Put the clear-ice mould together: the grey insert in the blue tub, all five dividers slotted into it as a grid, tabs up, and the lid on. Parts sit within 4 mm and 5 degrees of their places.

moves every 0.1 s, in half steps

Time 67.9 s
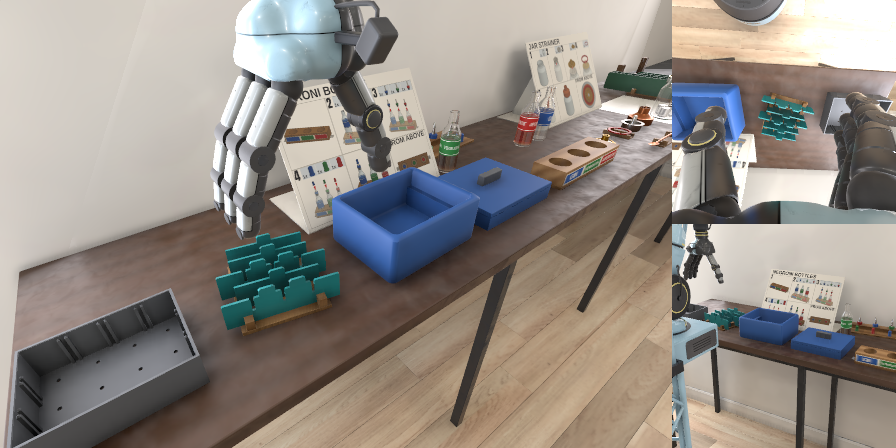C534 R494543337500600500419500442152t500408676i530590678m500590678r470590678e587412307

hold
R492504499500506500500
R478512495500514500500
R453528490500530500500
R428542485500546500500
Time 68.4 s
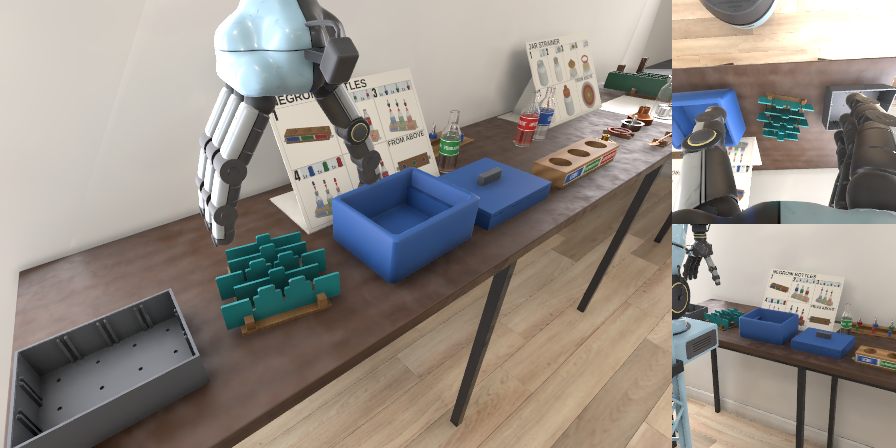C534 R487547335500600499411500455152t500408676i530590678m500590678r470590678e582414308

R411552483500556500500
R404554481501560502500
R404554481501562502500
R402554479501562502500
R402556479501560502500
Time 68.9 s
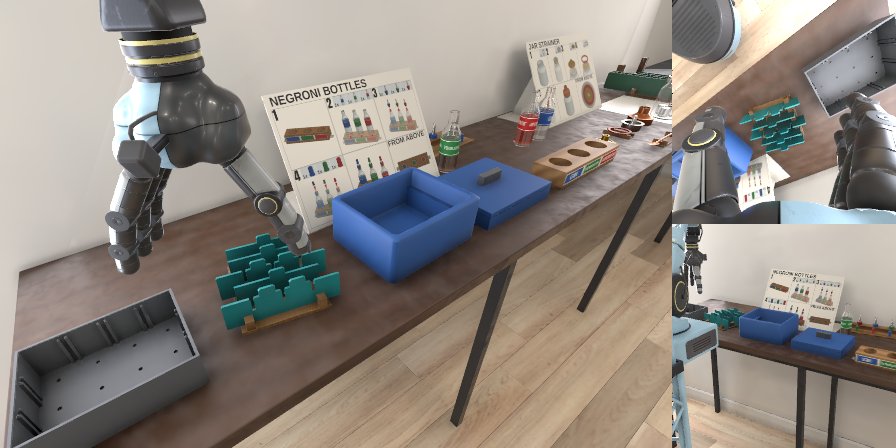C534 R463561331501600499400501507152t500408676i530590678m500590678r470590678e559426310

R402556479500560503500
R404554481501562504500
R402554482503562503500
R402554479501560502500
R402554479501560502500
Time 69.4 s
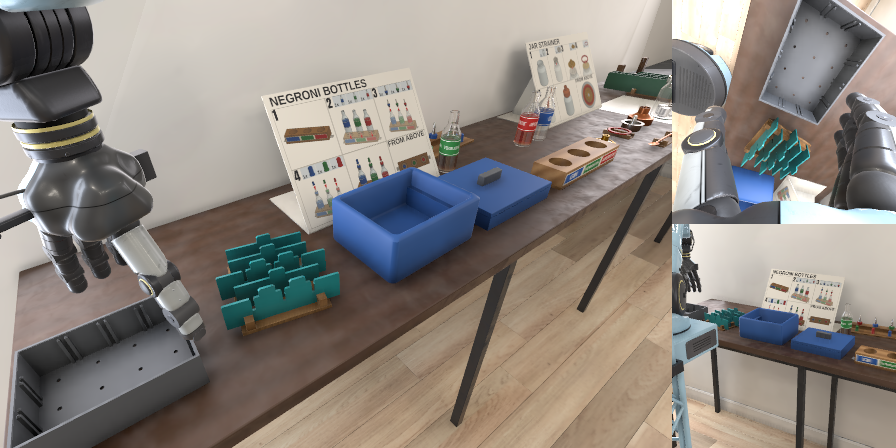C534 R438575326501600499418501558152t500408676i530590678m500590678r470590678e536443305

R412550485503556503500
R424542487501548504500
R445530491501536504500
R465518495500524503500
R481510495
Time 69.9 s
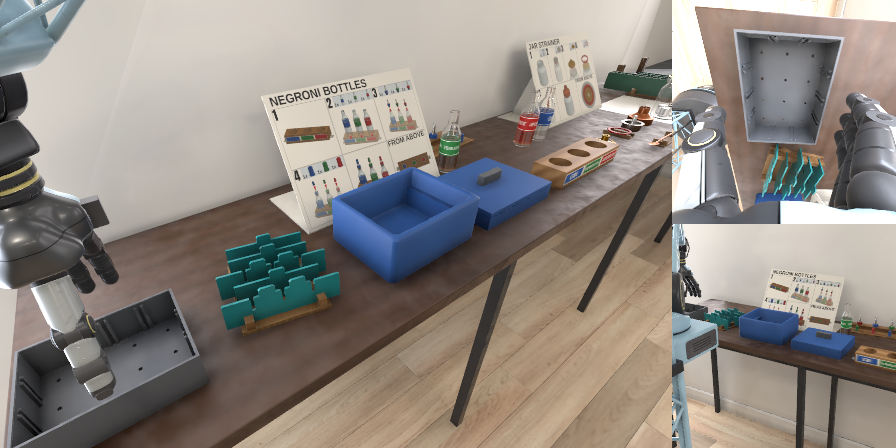C534 R423584323501600500442501582152t500408676i530590678m500590678r470590678e522459300

R492502499501504502500
hold
hold
hold
R501504502
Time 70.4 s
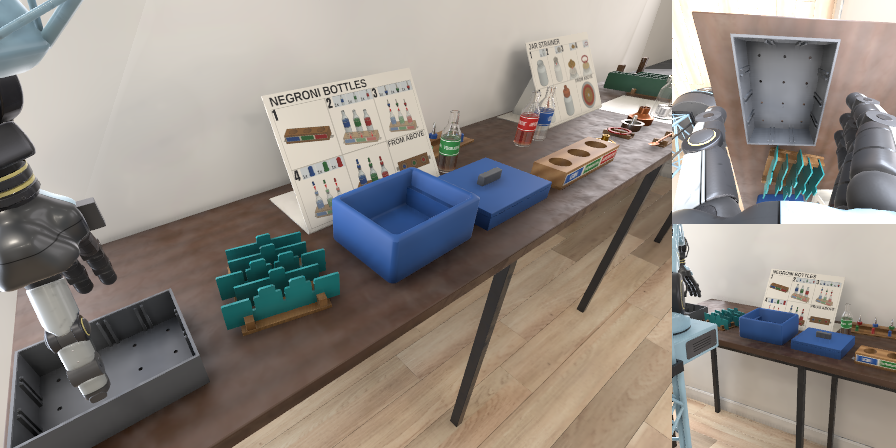C534 R423584323500600500443500582152t500408676i530590678m500590678r470590678e522459299

R503518500
R503536500498500501500
R501550502
R503554503t500501500i500499500m500499500r500499500
R501546502t500505500i500495500m500495500r500495500
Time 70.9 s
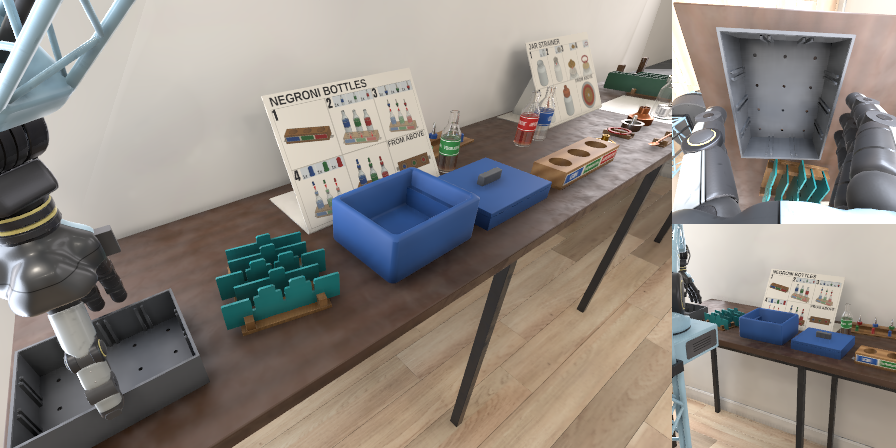C534 R423595323500600500443500582152t500408676i530589678m500589678r470589678e520464301

R503534500t500508500i500492500m500492500r500492500
R500514500t500510500i500491500m500491500r500491500
Rt500506503i500499501m500499501r500499501
Rt500517506i500494503m500494503r500493503
Rt500530508i500487505m500487505r500487505
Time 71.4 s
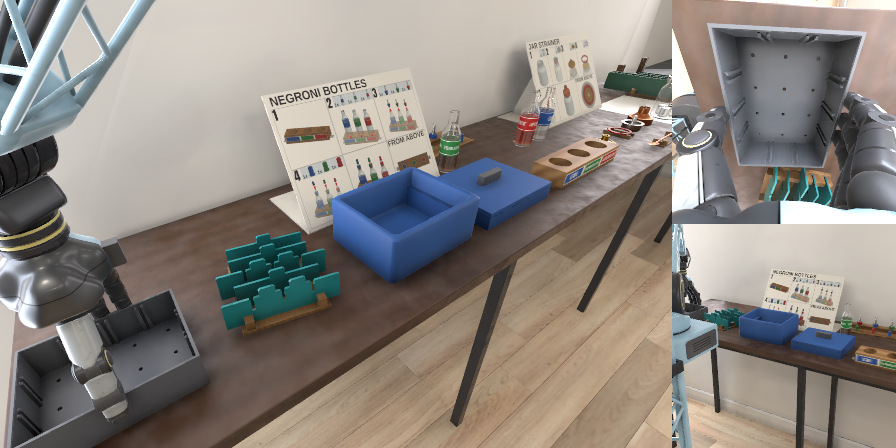C534 R423597323500600500443500582147t500414677i530584679m500584679r470584679e519466301

Rt500530506i500486504m500486504r500485504
Rt500531505i500484503m500484503r500484503
R500500500
R501484502r500484504
R504460505
R520422515
R539396528
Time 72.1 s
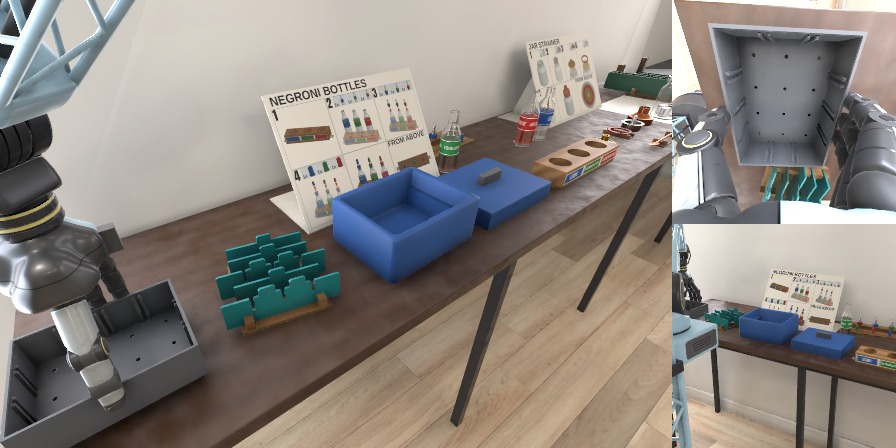C534 R424590324500600500443500582145t500415677i530584679m500584679r470584679e521461301

R564396546
R580412559501498502500
R593432568
R600444570
R604456575500500500500
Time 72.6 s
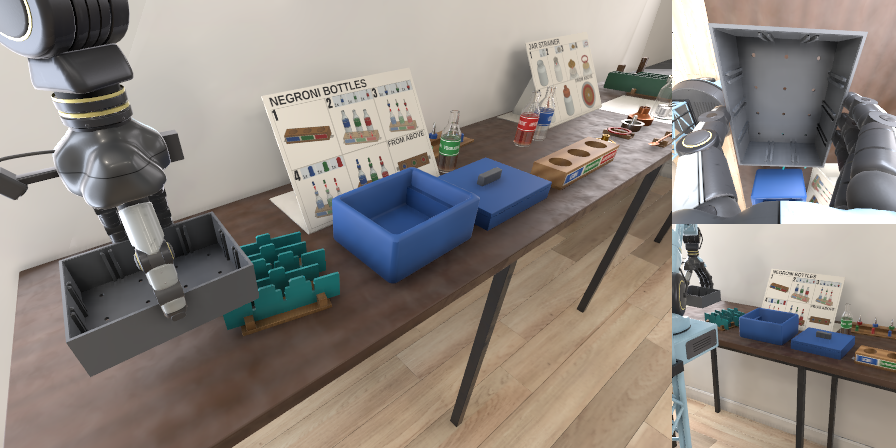C534 R445570339498600501442498582145t500415677i530584679m500584679r470584679e540440305

R606464578
R608470580500500500500
R608476580500500500500
R606482578501498502500
R608486577
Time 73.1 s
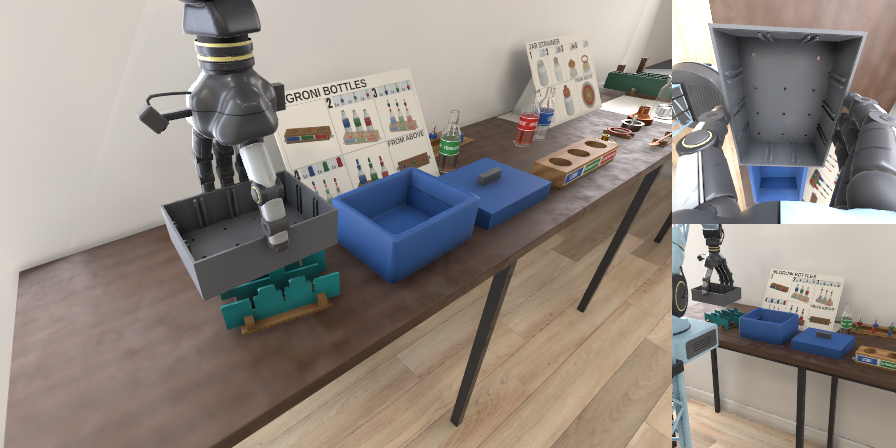C534 R472563359496600501442497581145t500415677i530584679m500584679r470584679e558428312

R609488578
R609492578500500500500
R608496580
R609496578501500502500
R609500578501500502500
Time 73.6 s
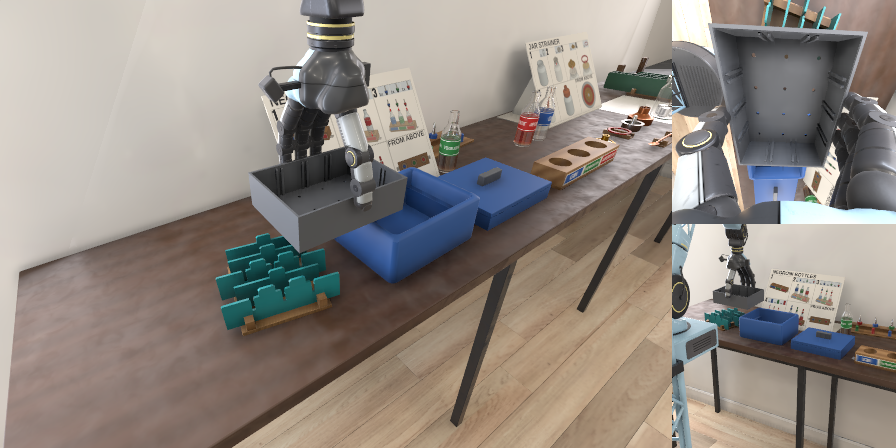C534 R499562378495600502441495581145t500415677i530584679m500584679r470584679e574421318

R609504578
R608508580500500500500
R603510578501500502500
R592514567
R576514554t500529505i500484504m500483504r500483504
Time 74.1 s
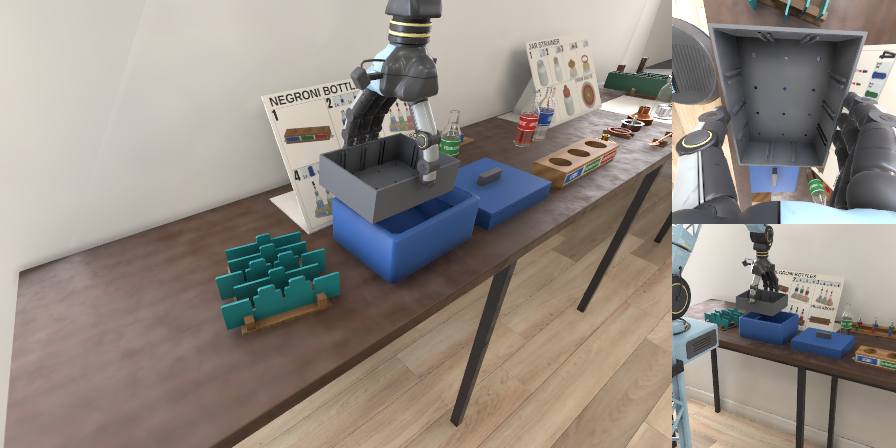C534 R526564398493600502441494580145t500415677i530584679m500584679r470584679e586420326

R551514536500500500500
R529512520
R512506508
hold
R500498500
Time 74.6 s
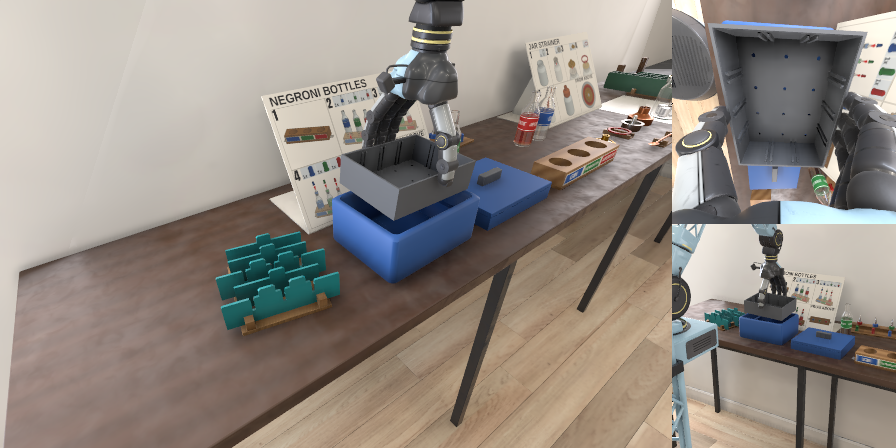C534 R533567403493600502441494580145t500415677i530583679m500584679r470584679e588421330

hold
hold
R500498500
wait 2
R501506494
R501514492
R505518491
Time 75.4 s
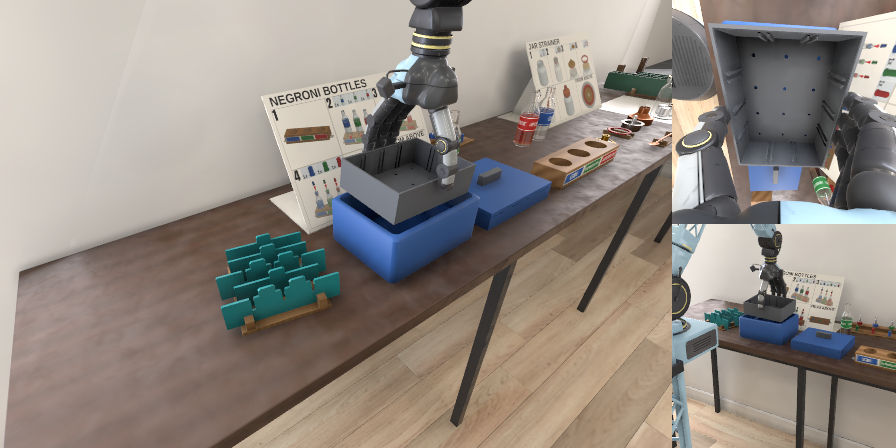C534 R533569402493600502441494580145t500415677i530583679m500584679r470584679e588422330

R509514495
R513510497
R512508498499500498500
R507512502498500494500
R501516504498500491500
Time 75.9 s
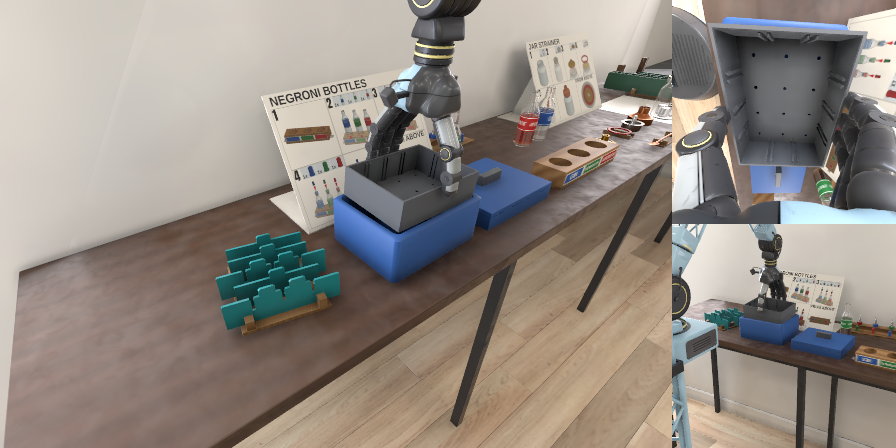C534 R535572401495600501441496580145t500415677i530583679m500584679r470584679e587422331

R495520504498500488500
R491524502498500491500
R491526502
R493530501500500497500
R496526501
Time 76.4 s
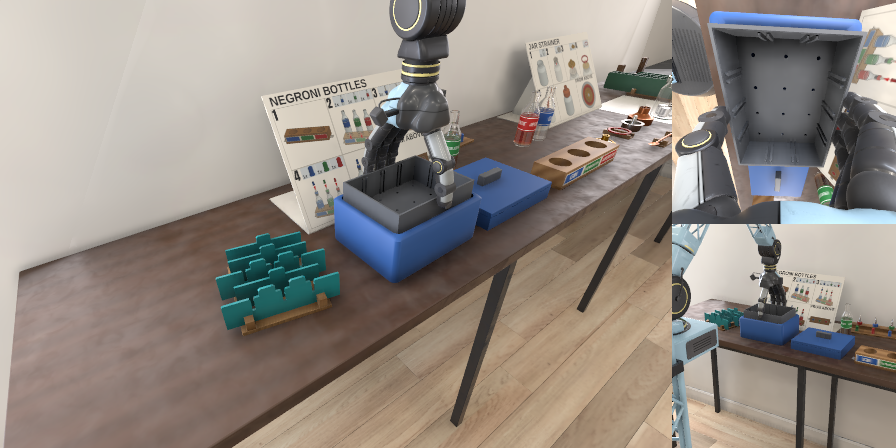C534 R534579402500600500440500580145t500415677i530583679m500583679r470584679e581427335

R497524500
hold
R500504500
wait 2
Rt500523505i500490502r500492502
Rt500521505i500496502m500487504r500495502
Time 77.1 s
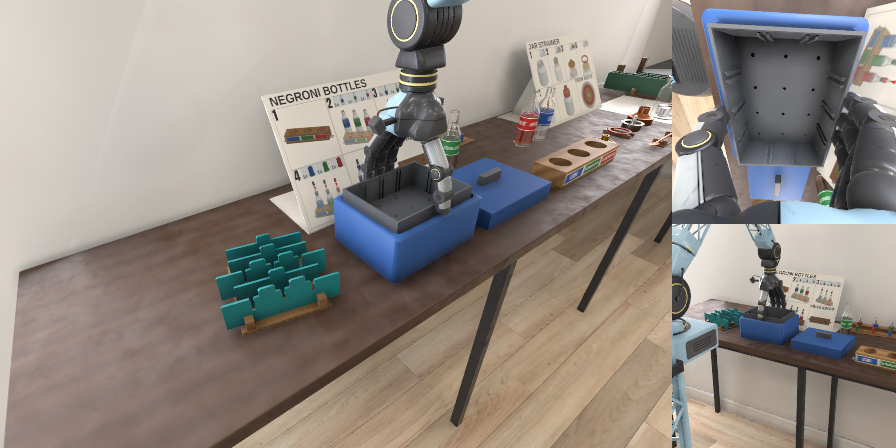C534 R533582402500600500440500580145t500414677i530583679m500583679r470584679e580429336

Rt500510504i500513496m500495503r500510497
Rt500500502i500521492m500503501r500523491
Rt500493499i500530485m500506499r500531485
Ri500526485r500525486
Rt500496498i500520486r500516489
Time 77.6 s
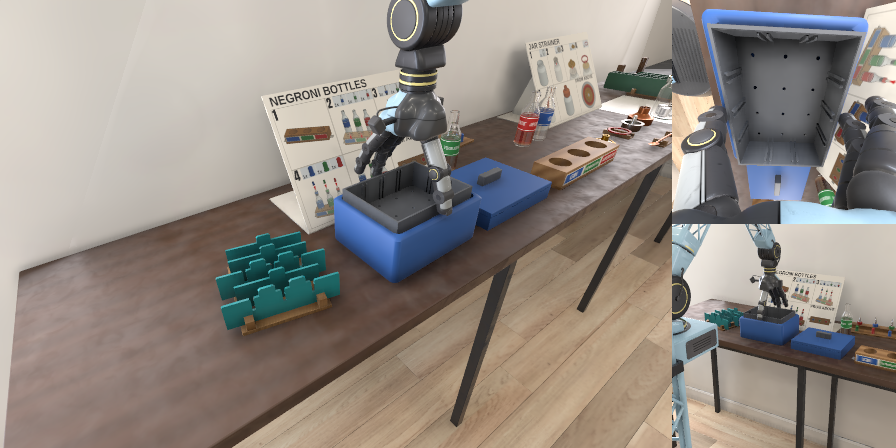C534 R533582402500600500440500580152t500409677i530614665m500589679r470614665e579429336

R500500500t500498499r500510491
hold
R500498500r500504496
R500482500i500501499
R499462498t500502500m500498500r500505496
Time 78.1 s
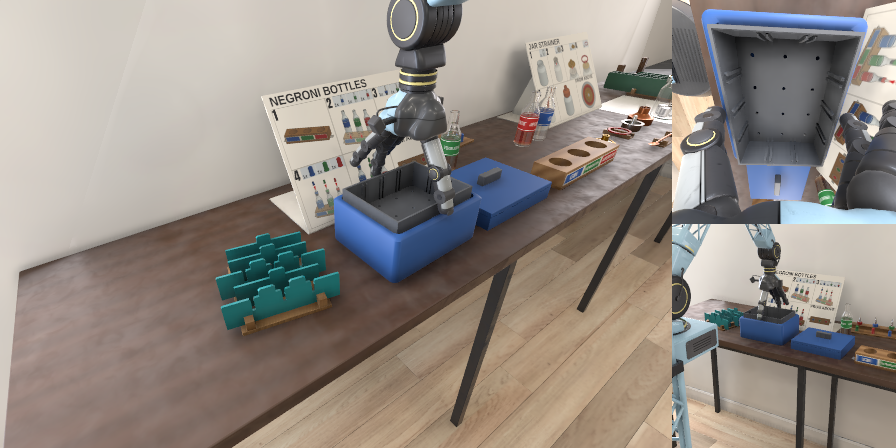C534 R533581402500600500440500580152t500407676i530624657m500590678r470621660e580428335

R484448490501502502500t500505500m500495500
R468448480t500508500m500492500
R447462471501504502500t500510500m500491500
R435478463501506502500t500511500m500490500
R430492459501508502500t500509500m500490500
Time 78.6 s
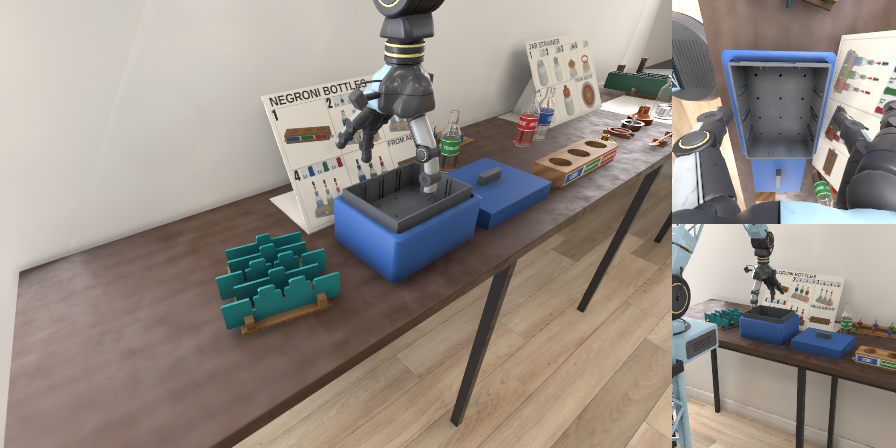C534 R524570397499600502443498582135t500419676i530624657m500578679r470625657e579424328

R430496459504508502500t500507499m500490499
R431502461504508502500t500506499m500490499
R430504459503508503500t500506500m500489500
R430508459503508503500t500507500m500489500
R430510459503506503500t500508500m500489500
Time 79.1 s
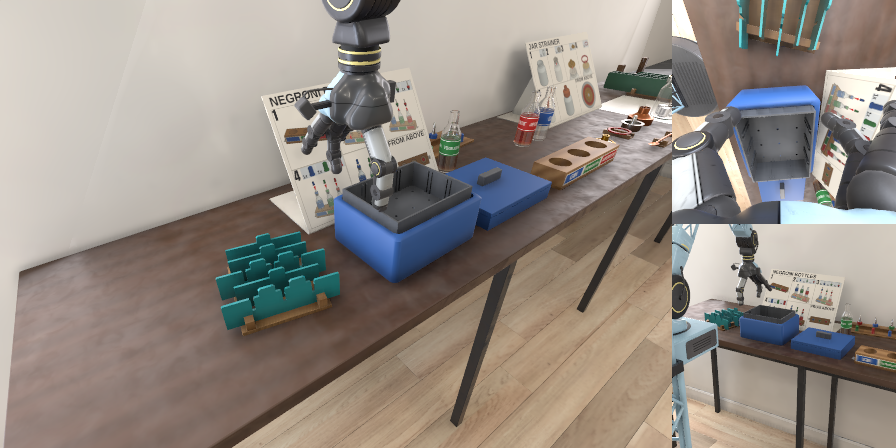C534 R506571387497600504449495586109t500429676i530624657m500561678r470625657e570425322

R431512461503506503500t500509500m500489500
R431512461503506503500t500509500m500489500
R431514461504506502500t500509500m500489500
R433518460504506502500t500509500m500489500
R431520461503508503500t500509500m500489500
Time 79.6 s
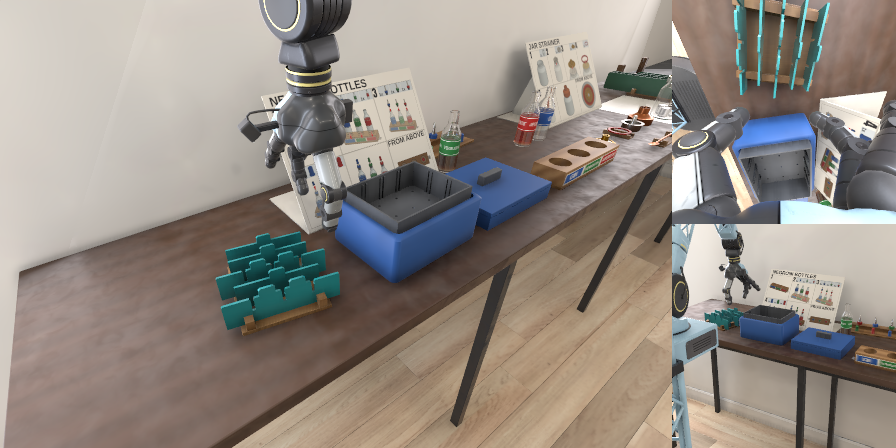C534 R488574376496600507454492589080t500441676i530624657m500544678r470625657e559429317

R433522462503508503500t500509500m500488500
R435526463504506502500t500509500m500488500
R435528463504506502500t500510500m500488500
R439536464503506503500t500511500m500489500
R447540471503506503500t500512500m500489500
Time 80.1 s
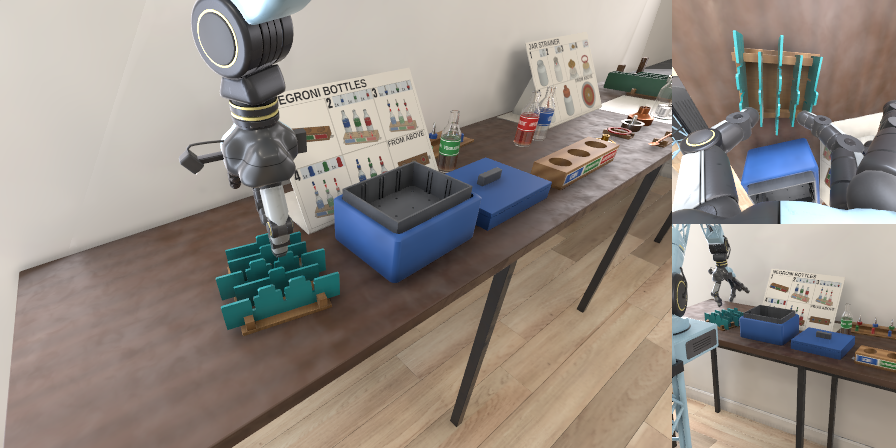C534 R471581367496599510460489591048t500455676i530624657m500527678r470625657e547436312

R465540480t500512500m500495500
R481530490t500512500m500495500
R495516497t500512500m500496500
Rt500512500m500497500
Rt500505500
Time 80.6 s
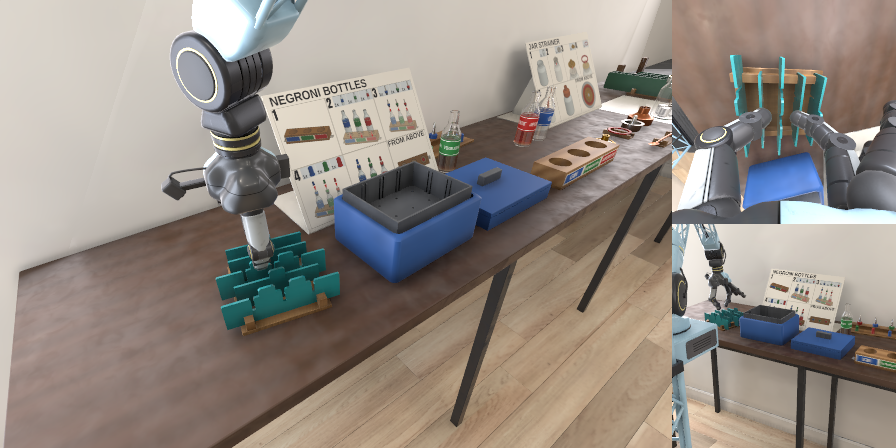C534 R466588364495599511462488592023t500472676i530624657m500518678r470625657e542440311

Rt500507497i500498502m500489496r500498502
Rt500502500i500501500m500499500r500499500
Rt500505500m500502501
Rt500506499i500498502m500494498r500499500
Rt500500501i500499500m500503500r500504497
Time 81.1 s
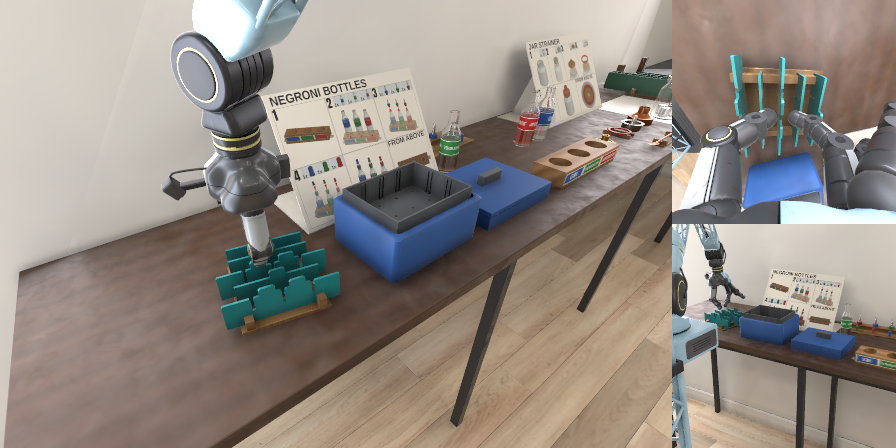C534 R466588364495599511462488592012t500479675i530625657m500514677r470619662e542440311

R502502499t500499500m500502500
R500516500500502500500t500500501i500502499m500506502r500505496
R499532498m500501501r500504497
R498538501t500505500m500497501
R500532500t500505500m500496500
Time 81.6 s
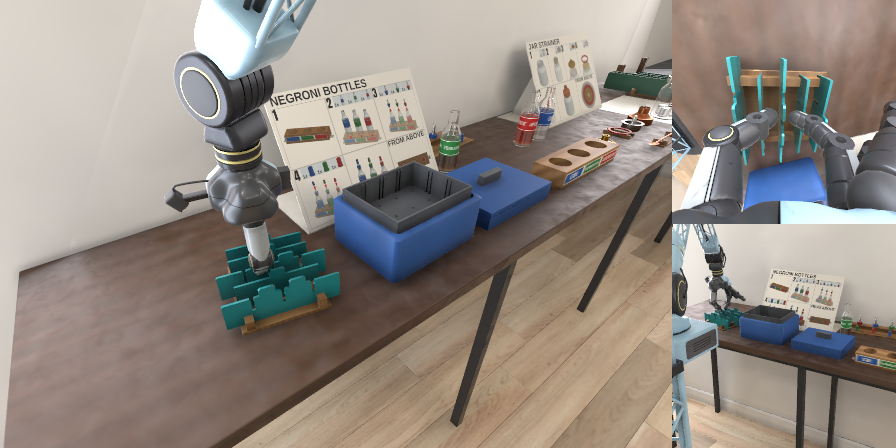C534 R466593364495599511462488592012t500480676i530625657m500516678r470624658e539443312

R501518502502500499500t500505500m500495500
Rt500505500m500495500
R499498498500500500500t500505500m500495500
Rt500505500m500495500
Rt500505498i500499501m500493497
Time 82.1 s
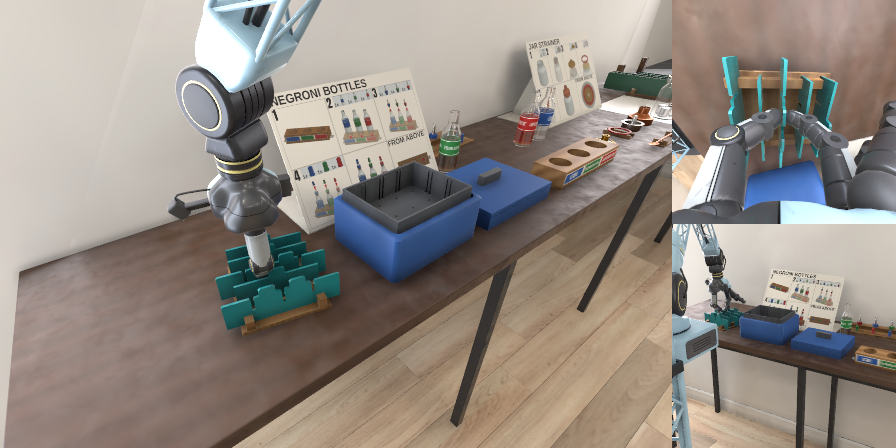C534 R466595364496599511462488592001t500486676i530625657m500511679r470624658e538445312

R500500500t500514493i500494505m500478488r500498502
Rt500523487i500493506m500465478r500494505
Rt500525486i500492506m500462476r500491508
Rt500525486i500492506m500462476r500491507
Ri500492506r500492506
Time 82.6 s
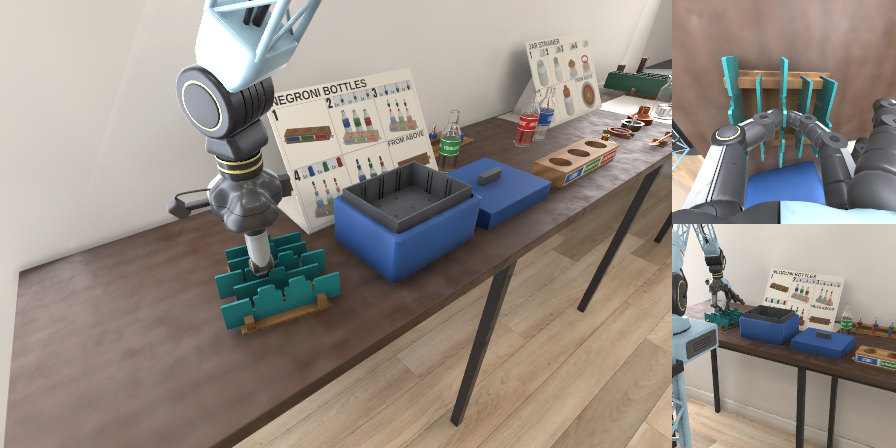C534 R466595364496599511462488592000t500489675i530615664m500509677r470615665e538445312

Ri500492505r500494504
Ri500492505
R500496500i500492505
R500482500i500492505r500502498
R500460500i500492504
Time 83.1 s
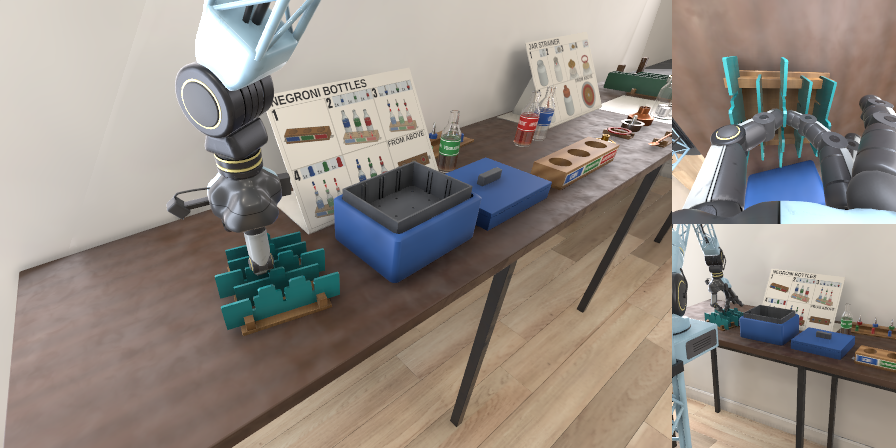C534 R466594364496599511462488592000t500489675i530603672m500509677r470604673e539444312

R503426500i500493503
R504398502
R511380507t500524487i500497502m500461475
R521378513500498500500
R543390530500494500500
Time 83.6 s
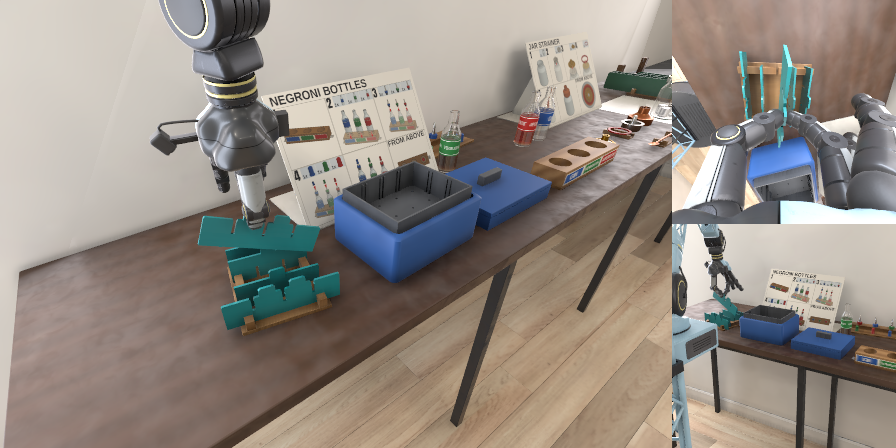C534 R468569366495599511462488592000t500489675i530596676m500509678r470602674e550431307

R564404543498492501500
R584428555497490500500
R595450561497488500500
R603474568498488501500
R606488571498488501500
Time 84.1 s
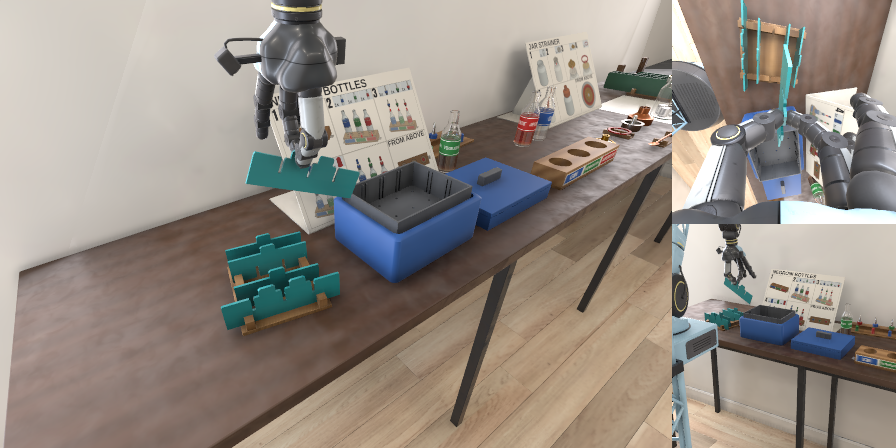C534 R489553379492599510454488588000t500489675i530595677m500509677r470602674e569420310

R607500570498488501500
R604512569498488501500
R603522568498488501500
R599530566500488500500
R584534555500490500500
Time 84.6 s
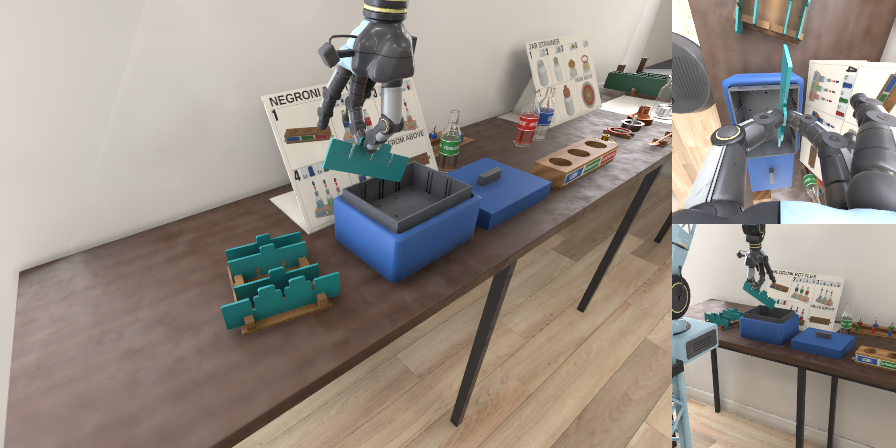C534 R515556396490599508444488582000t500489675i530595677m500509677r470602674e582418319

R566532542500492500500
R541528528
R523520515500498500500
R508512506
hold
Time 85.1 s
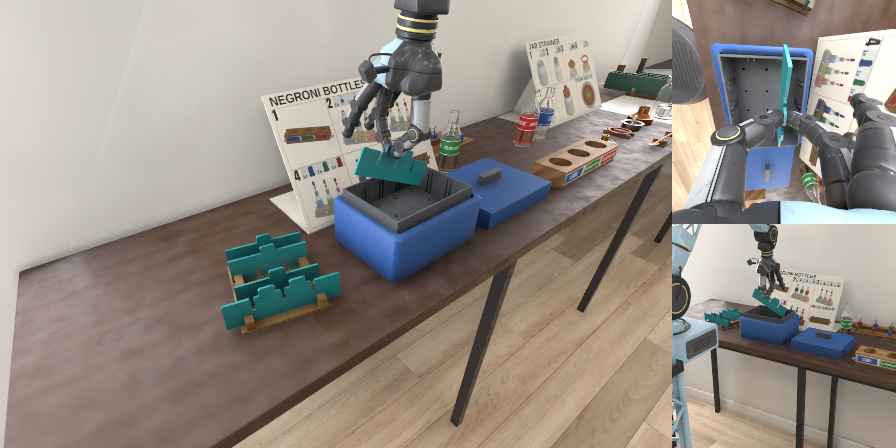C534 R525562403489599507441488580000t500489675i530595677m500509677r470602674e585420325

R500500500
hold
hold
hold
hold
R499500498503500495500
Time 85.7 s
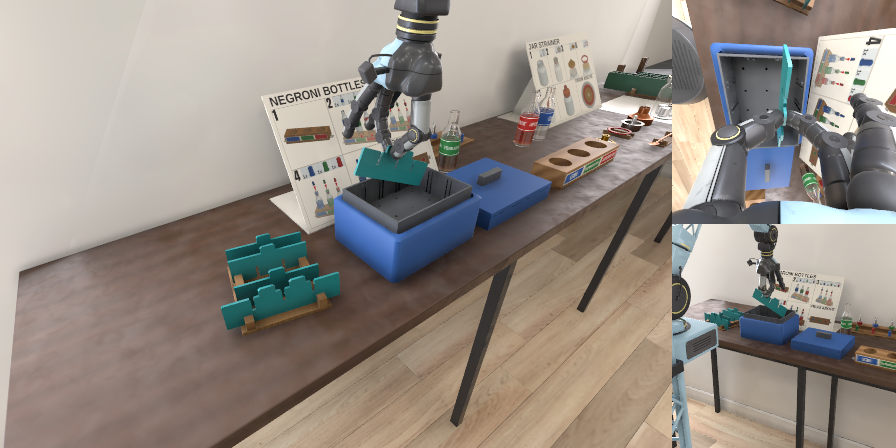C534 R525563403489599508441488580000t500489675i530595677m500509677r470602674e585420325

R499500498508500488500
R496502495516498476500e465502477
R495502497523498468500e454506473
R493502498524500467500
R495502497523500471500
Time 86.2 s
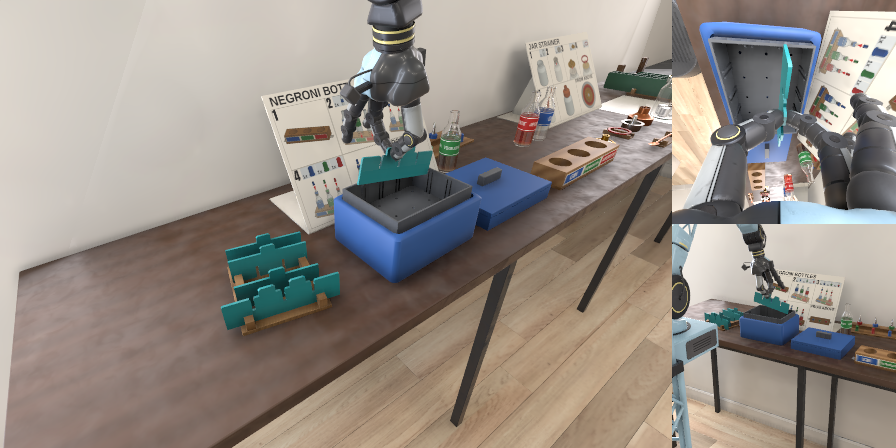C534 R525563403511597522438489578000t500489675i530595677m500509677r470602674e576421320

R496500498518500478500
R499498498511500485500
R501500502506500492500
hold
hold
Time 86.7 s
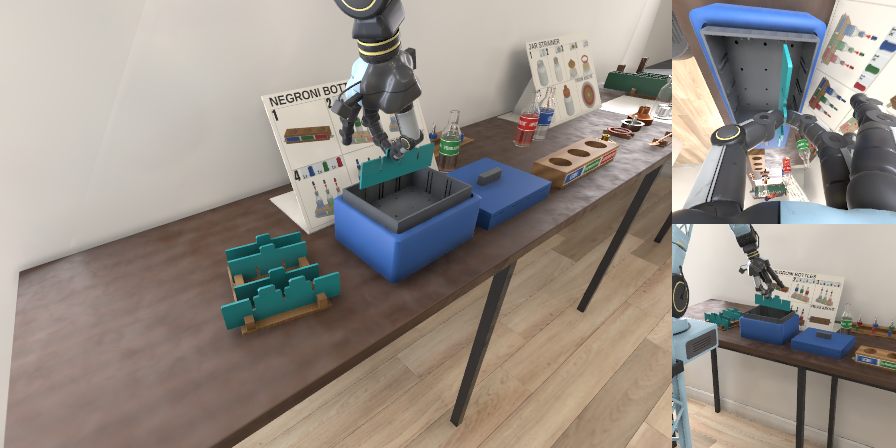C534 R525563403519594529437489577000t500489675i530595677m500509677r470602674e568423315

hold
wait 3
R500510497
R500520497499500498500
R503522500500500497500
R505514503
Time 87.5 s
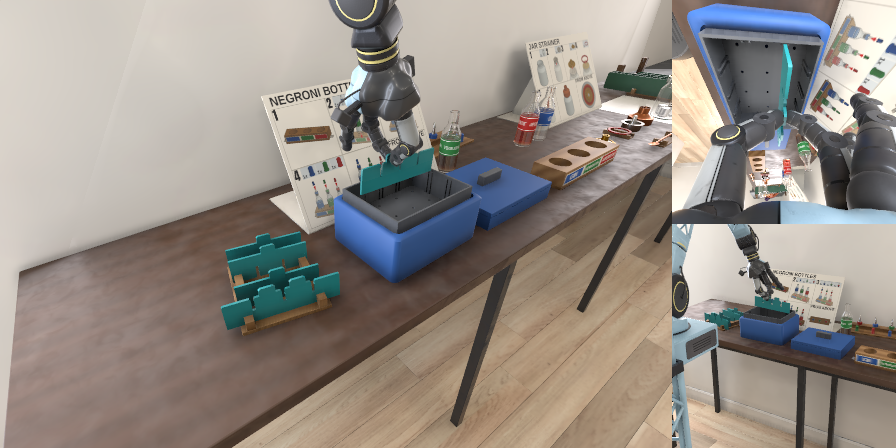C534 R525566403520594529437490577000t500489675i530595677m500509677r470602674e566424316

R504512502503500497500
R499514498505500496500
R495518497503500495500
R495516497503500495500
R497508497
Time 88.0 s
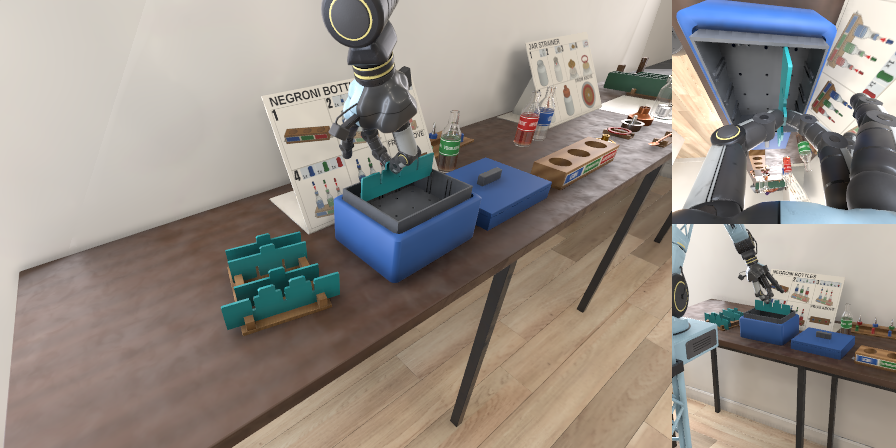C534 R525570403523592531437490577000t500489675i530595677m500509677r470602674e562426316

R499502498502500499500
hold
Rt500523488m500460474
R500504500
R500518500
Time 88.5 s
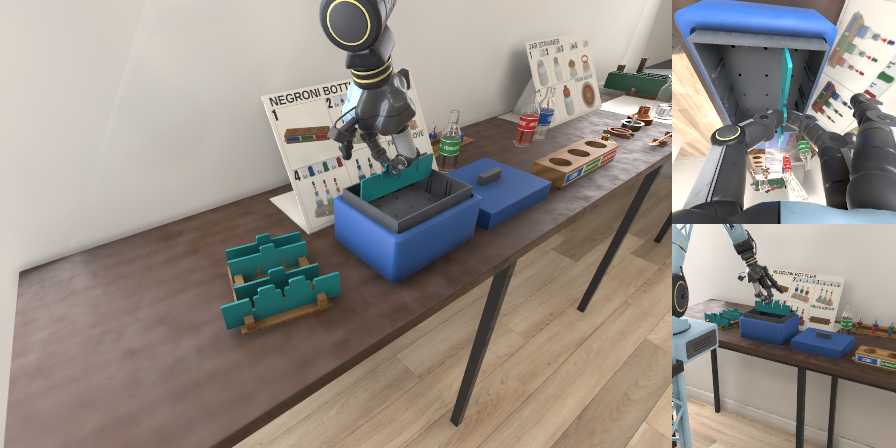C534 R524571402524592532437490577000t500489675i530595677m500509677r470602674e561427315

R500536500
R499546498
R499544498t500518491m500469482r500505497
R500532500t500506497m500489495r500502499
R500518500t500499500m500499500r500501500e496508511
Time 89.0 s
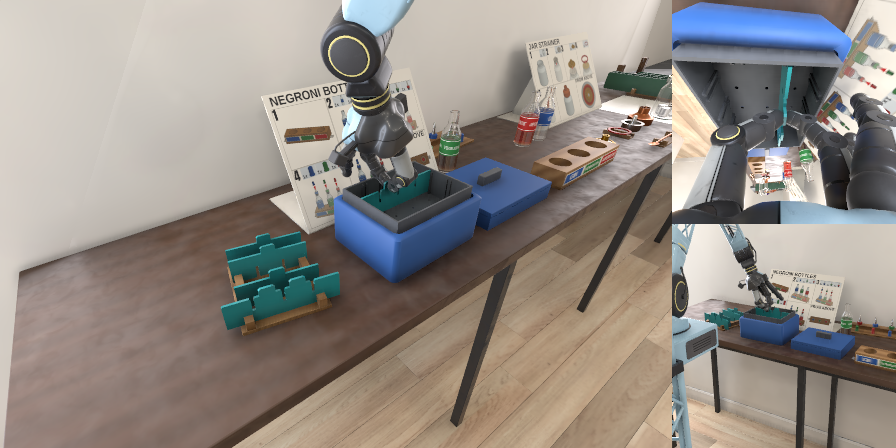C534 R524580402524592532437490577000t500488675i530595677m500509678r470603673e556432318

R500508500m500501500
Rr500499500
Rt500499500
Rt500497500i500505497m500503499r500504498
Rt500493500i500513493m500506499r500511494
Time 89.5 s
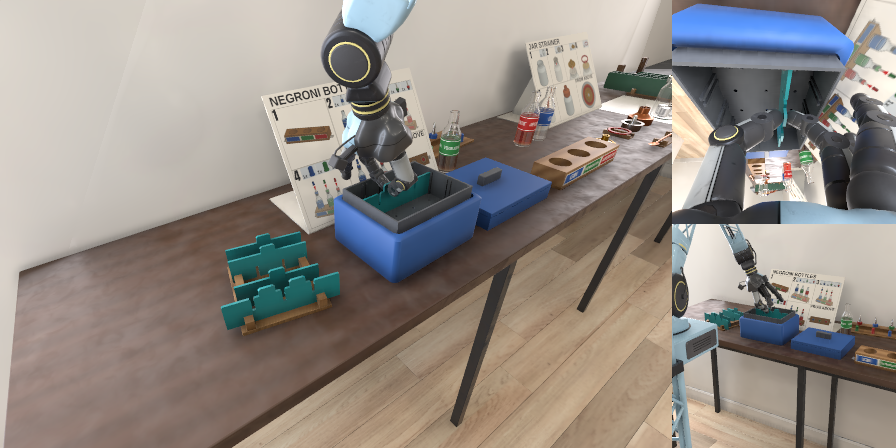C534 R524581402524592532437490577003t500486675i530596676m500512678r470603673e557432319

Rt500492501i500517490m500507500r500514490
Rt500495501i500516490m500504501r500514490
R500496500t500498501i500516489r500512491
R502482499i500512491r500508493
R499464498i500508493r500504496
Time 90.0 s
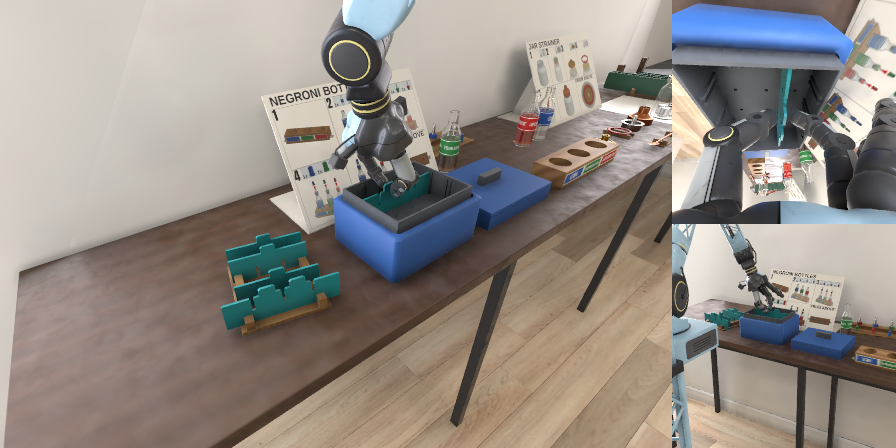C534 R524580402524592532437490577015t500479676i530621661m500518678r470622660e557431318

R492442491498502501500r500504497
R481430480497504503500i500502498r500503497
R456452453494508508500i500503497r500504496
R429488427490510513500i500503497
R413512411489512515500i500505496
